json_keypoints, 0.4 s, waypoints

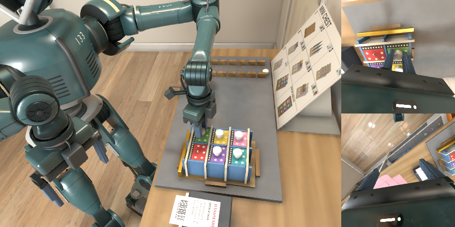R 373 -195 258, 0 0 -100, 0 100 0, 110. L 430 160 104, 0 0 -100, -10 100 0, 23. Base. Camera 749 -303 706, -50 54 -68, 79 60 -11
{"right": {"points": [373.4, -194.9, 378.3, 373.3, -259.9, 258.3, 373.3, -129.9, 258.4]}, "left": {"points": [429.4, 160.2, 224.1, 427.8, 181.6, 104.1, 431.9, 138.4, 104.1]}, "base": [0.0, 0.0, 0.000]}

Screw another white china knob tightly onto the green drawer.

{"right": {"points": [373.2, -195.2, 377.4, 373.2, -260.1, 257.4, 373.2, -130.1, 257.4]}, "left": {"points": [429.6, 160.4, 222.9, 449.5, 177.9, 102.9, 410.3, 141.7, 103.0]}, "base": [-0.1, 0.1, 0.000]}
